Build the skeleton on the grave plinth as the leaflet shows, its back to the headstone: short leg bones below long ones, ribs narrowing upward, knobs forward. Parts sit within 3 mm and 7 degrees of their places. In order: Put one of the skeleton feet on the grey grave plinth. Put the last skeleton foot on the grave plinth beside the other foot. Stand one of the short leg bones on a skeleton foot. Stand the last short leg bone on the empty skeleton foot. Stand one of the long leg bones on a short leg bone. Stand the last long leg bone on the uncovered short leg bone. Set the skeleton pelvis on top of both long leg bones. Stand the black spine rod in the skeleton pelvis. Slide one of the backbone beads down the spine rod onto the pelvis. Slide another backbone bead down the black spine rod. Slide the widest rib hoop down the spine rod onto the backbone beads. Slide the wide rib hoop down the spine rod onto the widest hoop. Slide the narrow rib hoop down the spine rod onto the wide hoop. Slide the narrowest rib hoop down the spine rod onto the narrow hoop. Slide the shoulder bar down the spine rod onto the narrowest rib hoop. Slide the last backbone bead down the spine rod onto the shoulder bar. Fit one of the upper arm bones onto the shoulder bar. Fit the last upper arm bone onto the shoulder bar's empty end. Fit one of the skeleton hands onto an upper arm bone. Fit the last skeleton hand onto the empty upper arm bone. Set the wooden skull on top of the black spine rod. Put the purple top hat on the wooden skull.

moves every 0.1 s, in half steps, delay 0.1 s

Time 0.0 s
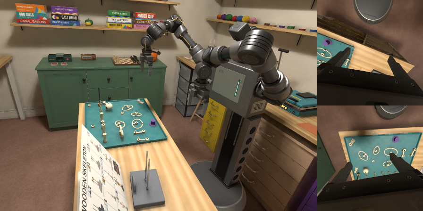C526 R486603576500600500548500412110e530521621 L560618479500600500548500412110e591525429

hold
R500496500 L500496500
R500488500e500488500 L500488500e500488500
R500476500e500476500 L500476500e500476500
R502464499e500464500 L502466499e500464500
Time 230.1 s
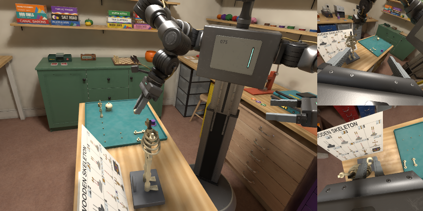C526 R488589412455588486470500596019e491499469 L594564386420528554556500583110e704540392

R584464447499492498500e573478463
R572480454499492498500e567486468
R544502471e548494476
R520516486e528500485
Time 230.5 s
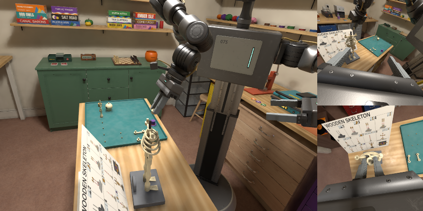C526 R504583402456589484466500594019e507494461 L594564386420527554556500583110e704540392

R505518498500498500500
R500510500
hold
R500500500
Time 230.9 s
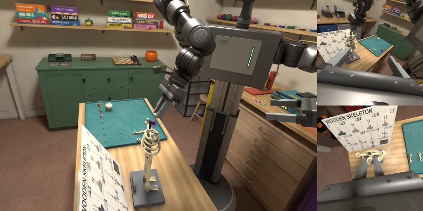C526 R505586401456588484465500594019e511494459 L594564386420528554556500583110e704540392

hold
hold
hold
hold
R481502493
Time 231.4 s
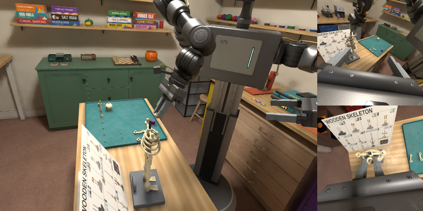C526 R506586401456588484465500594019e511494459 L594564386420527554556500583110e704540392

R466504487
R468512488500498500500
R481518491
R492520497
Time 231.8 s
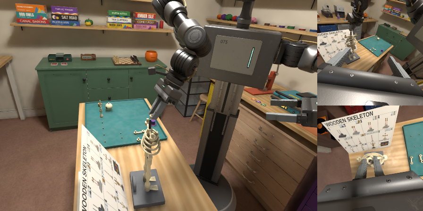C526 R501587399457589484464500593019e509496459 L594564386420528554556500583110e704539392

R498516501
R501508502
hold
R500500500
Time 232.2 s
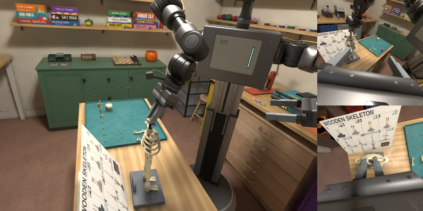C526 R500590399456588483464500593019e508498458 L594564386420528554556500583110e704540392

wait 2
R500518500
R501536502
R501538502
R500526500
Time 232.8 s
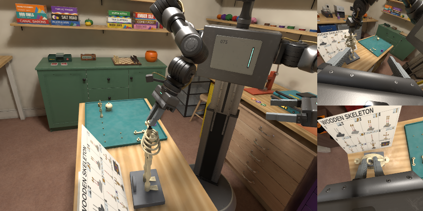C526 R500594399456588483464500593019e508501457 L594564386420528554556500583110e704540392

R500514500
hold
hold
hold
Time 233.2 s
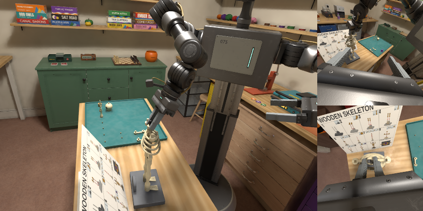C526 R500597399456588483464500593019e508503456 L594564386420528554556500583110e704539392

L499500498
R499500498500500500500
R500500500
hold
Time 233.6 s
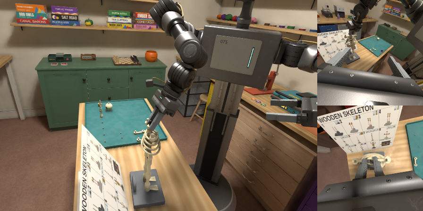C526 R500597399456588483464500593019e508503456 L594564386420528554556500583110e704539392

hold
hold
R500502500500500500510
R500502500500500500509
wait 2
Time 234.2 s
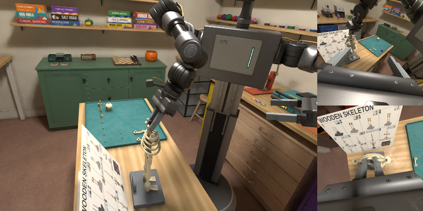C526 R500597399456588483464500593024e508503456 L594564386420528554556500583110e704539392

R501494502
R509478505
R520458511499500498500
R536432517
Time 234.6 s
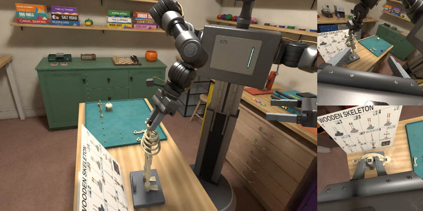C526 R500596399456588483464500593028e508502457 L594564386420528554556499583110e704539392

R540426530
R527464556
R509514577502502499500
R490554584e458510519
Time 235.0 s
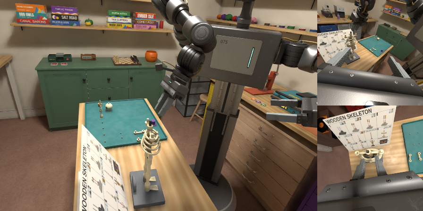C526 R508584405456588482464501593028e508492461 L594564386420527554556500583110e704539392

R480572582e456524513
R478578582503500497500e453532512
R482576581502500495507
R483572584503502492500
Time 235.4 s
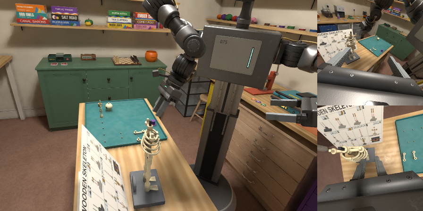C526 R504597422457589483464501593028e499497465 L594564386420528554556499583110e704539392

R485570588504502489500
R484566591507500486500
R483564598509500481500e417556555
R485554599510500474500e403560581
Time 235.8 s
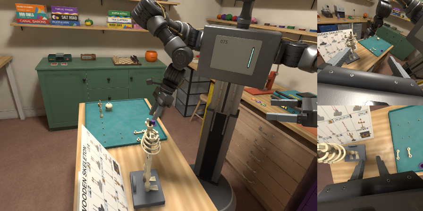C526 R501611440464592486465500594035e487506469 L594564386420527554556500583110e704539392

R486548601511500471500e399562603
R489548602511500471500e408570612
R489552602510500478500e423568607
R487558593506500489500e445578591
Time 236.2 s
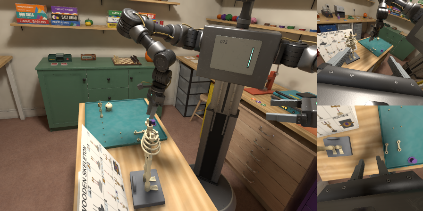C526 R498622461482598493465500594035e467519489 L594564386420528554556499583110e704540392

R486566585501500497500e460582573
R485572579497502508500
R484576577494502516500
R485582575491500524500
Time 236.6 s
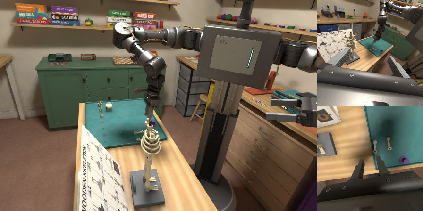C526 R495636479485599495465500594035e458535504 L594564386420528554556500583110e704539392

R484582571490500526500
R482582567489500529500
R482582563489500529500
R487578550491500524500
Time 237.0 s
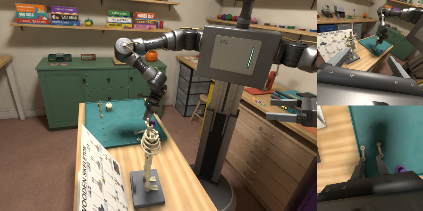C526 R492653494468594488466500594035e461554503 L594564386420528554556500583110e704540392

R491568535494500516500
R496550520497500508500e510546526
R498534510497500503500e496524539
R497518503e492508536
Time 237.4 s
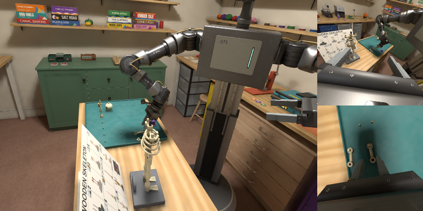C526 R490667502457589484466500594035e467571502 L594564386420527554556500583110e704539392

R500508500e494504527
R502502499500500500500e496504520
Re498504516
hold
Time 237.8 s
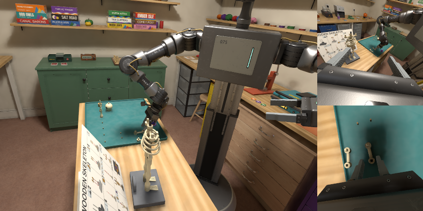C526 R490670503456588484466501594035e465572508 L594564386420528554556500583110e704540392

hold
R501504502
R500518504502498499500e489492520
R500532504502494499500e488486521
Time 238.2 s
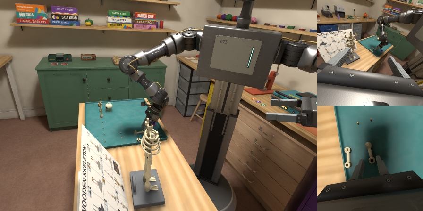C526 R490670503456588484466501594035e465573509 L594564386420528554556500583110e704539392

R499534503e493490508
R499526498e500498496
R501514497e502500495
Re501500497
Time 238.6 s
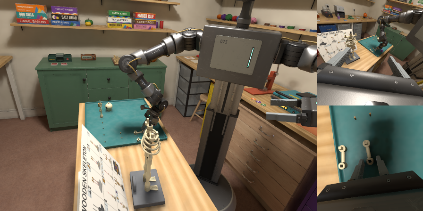C526 R489676503456588483464500593035e464571512 L594564386420528554556500583110e704539392

R502500499
R501500502500500500475
Re498500505
R500500500e497502512
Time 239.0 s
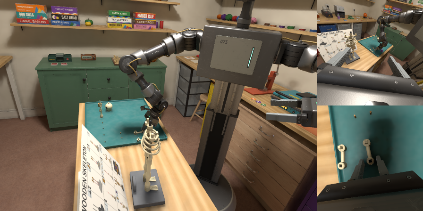C526 R490677503457588483464500593035e464572511 L594564386420527554556500583110e704539392

Re498502510
hold
hold
hold
hold
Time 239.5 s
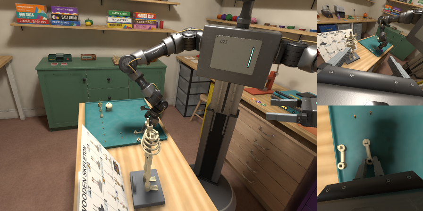C526 R490677503456588483464500593020e464572513 L594564386420528554556500583110e704539392

R502478499e488498536
R501454493500496500500e483498569
R496436467498488501500e486494552
R490432434498480501500e492484501
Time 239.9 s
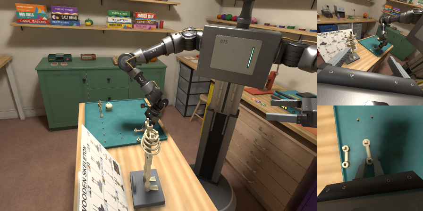C526 R490671502457589483462500592020e462572520 L594564386420527554556500583110e704539392

R487436409500474500500e491468471
R488444396501470502500e489458466
R490448395501468502500e488454473
R490446395498466501500e489446481
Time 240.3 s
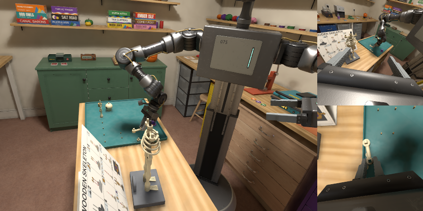C526 R488658483461588474445500583020e460566518 L594564386420527554556499583110e704540392

R490444401497468499500e492448486
R490442401499470498500e493454485
R492440400500470500500e495458480
R495438401500470500500e499454474
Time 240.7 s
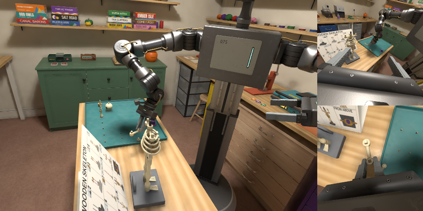C526 R485647463468589466428500569020e458555514 L594564387420528554556500583110e704539392

R496434403500472500500
R496430408500474500500
R495428410498474501500
R497426411497474499500
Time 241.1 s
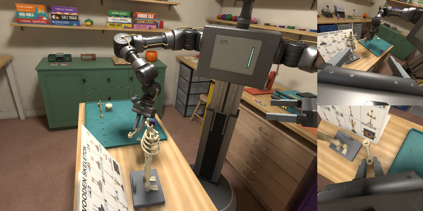C526 R484633443475588460415500553020e458546508 L594564386420528554556500583110e704539392

R498424413500476500500
R498422413500478500500
R499422415500478500500
R500420417500478500500
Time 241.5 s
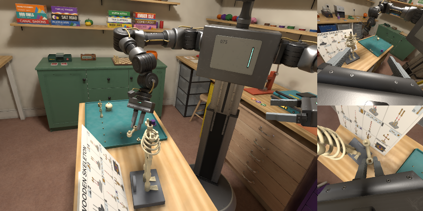C526 R484617425483588457407500538020e460537502 L594564386420528554556500583110e704539392

R501418419500478500500e520450458
R502418422498478501500e523446459
R508418422498476501500e526450460
R515418421500474500500e529460456
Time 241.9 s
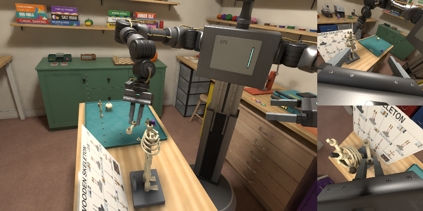C526 R484601408490588454402500522020e463527494 L594564386420528554556500583110e704540392

R526422422500472500500e535460451
R541430431498468501500
R567454454498464501500
R587480478500464500500
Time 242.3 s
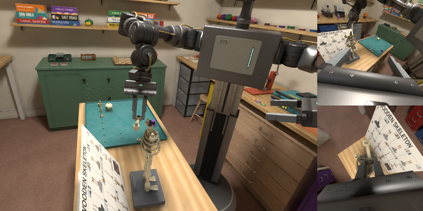C526 R491585393500588453400500500020e470519484 L594564386420528554556499583110e704540392

R589510497500468500500
R575526506500476500500
R547532507499484498500
R521528504
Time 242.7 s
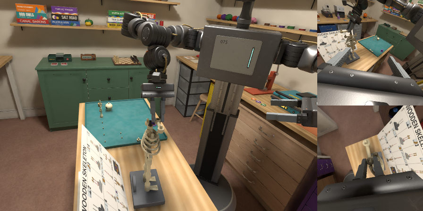C526 R508588392509588454402499480020e474519479 L594564386420528554556500583110e704540392

R503520503
R501512502
hold
hold
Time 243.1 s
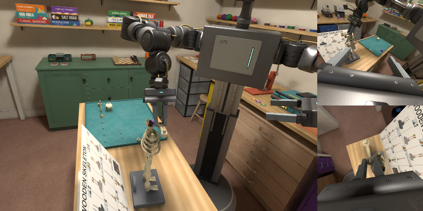C526 R509591392511588454402500478020e474522478 L594564386420528554556500583110e704540392

hold
hold
R485500487501498502500
R473502475
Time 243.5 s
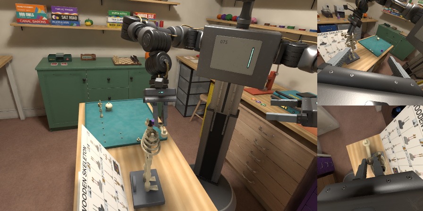C526 R509591392511588454402500478020e474522478 L594564386420528554556500583110e704540392

R469506470500498500500
R473512475
R483516486
R493518494500500500500
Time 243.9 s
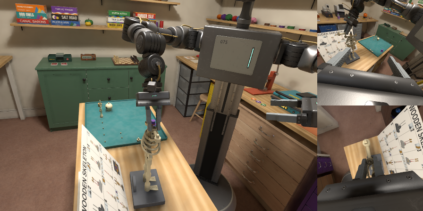C526 R503593387511588455403500477020e476523476 L594564386420528554556500583110e704540392

R498516501
R500514500
R500510500
R500504500
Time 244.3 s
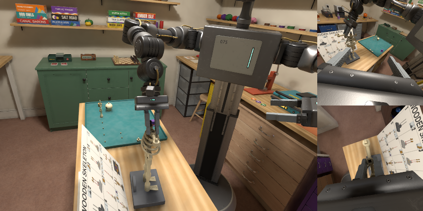C526 R503596386511588455403500476020e476525475 L594564386420528554556500583110e704540392

hold
hold
R501504502
R501510502
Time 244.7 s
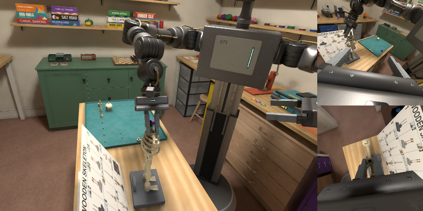C526 R503597386511588455403500477020e476525475 L594564386420528554556500583110e704540392

R501510502500498500500
hold
hold
hold
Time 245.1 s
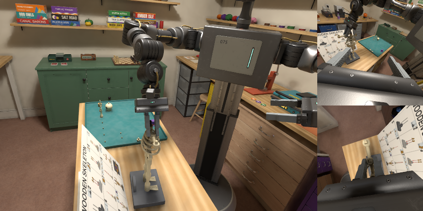C526 R503598386511588455403500476020e476526475 L594564386420528554556500583110e704540392

R501500502500500500510
R500500500500500500509
hold
hold
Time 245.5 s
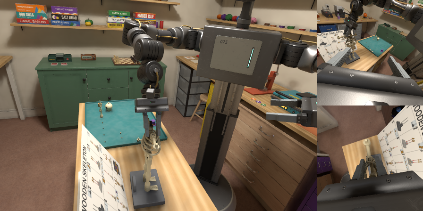C526 R503598386511588455403500476029e476526475 L594564386420528554556500583110e704540392

R501486502
R501464502
R491442513503502501500
R472432535510502502500
